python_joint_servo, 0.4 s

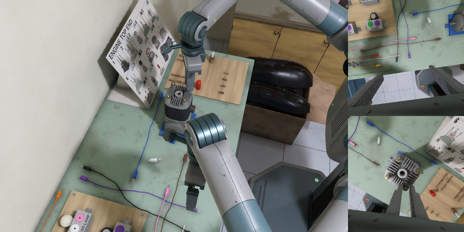R joints 116 12 -108 83 -64 82 41, 628 -3 1047, 0 0 -100, 42 -91 0, 19. L joints 116 63 -92 111 -71 105 -129, 505 376 1100, 0 0 -100, 1 -100 0, 128. Torso joints 650. Base. Camera 466 737 1924, 16 -55 -82, -96 -29 0
right.servo_j([2.018, 0.211, -1.878, 1.457, -1.112, 1.430, 0.711])
right.gripper.move(0.019)
left.servo_j([2.023, 1.095, -1.601, 1.944, -1.238, 1.833, -2.245])
left.gripper.move(0.128)
torso.move(0.650)
base.move(0.000, 0.000, 0.000)

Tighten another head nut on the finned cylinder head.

right.servo_j([2.013, 0.212, -1.880, 1.461, -1.117, 1.424, 0.711])
